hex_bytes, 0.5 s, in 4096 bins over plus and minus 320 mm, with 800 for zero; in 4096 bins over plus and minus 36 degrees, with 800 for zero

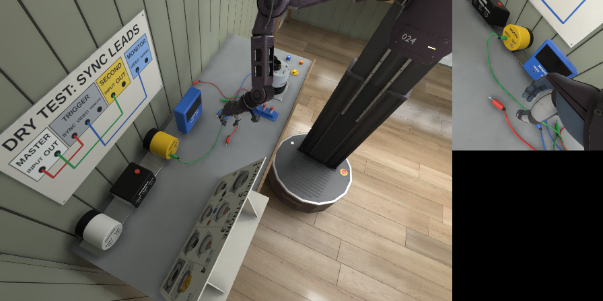R 53 785 566, 0 100 -3, -98 0 18, 24, tips 13 21 104, 19 57 105, 6 58 105, -8 34 55, -18 33 50. Base. Camera 1644, 4 87 49, 100 -5 0

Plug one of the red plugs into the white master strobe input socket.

8977FA8F67EF812881B2D800800800800800800800800800800800800800800800800800800
